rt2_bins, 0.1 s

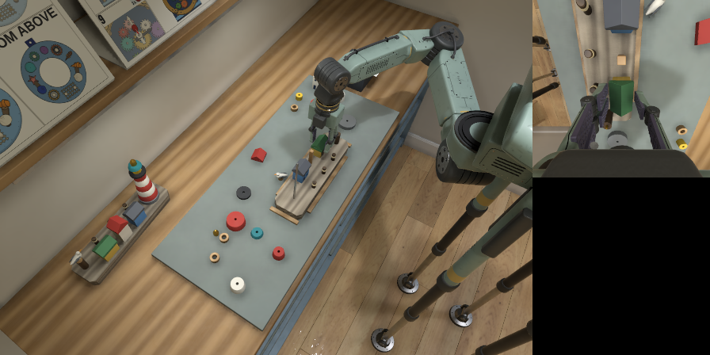R 595 14 95, 0 0 -100, 100 -1 0, 43. Base. Camera 320 730 977, 32 -48 -82, -84 -54 -1

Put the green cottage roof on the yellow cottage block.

0 128 128 128 128 128 128 155 128 128 128
